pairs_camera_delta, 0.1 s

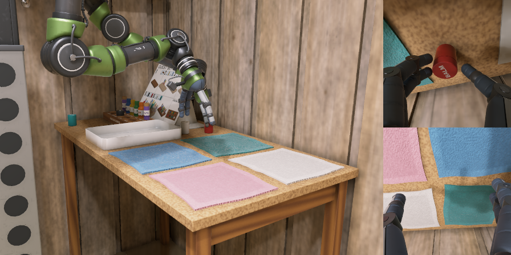R 18 -37 1140, 13 94 32, -58 -19 80, 126, tips 0 -75 146, 12 74 147, -12 74 147. L 70 -27 1539, 25 94 24, -11 -22 97, 44, tips 0 31 145, 12 -30 147, -12 -30 147. Base. Camera 1167, 1 -97 -22

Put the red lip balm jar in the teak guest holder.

R: position x=+0 y=+0 z=+0 rotation rx=+0.1 ry=+0.0 rz=+0.0 | L: position x=+0 y=+0 z=+0 grip=-8 thumb thumb_x=+0 thumb_y=-5 thumb_z=+0 index index_x=+0 index_y=+5 index_z=+0 middle middle_x=+0 middle_y=+5 middle_z=+0 | base forward=+0 left=+0 turn_left=+0.0
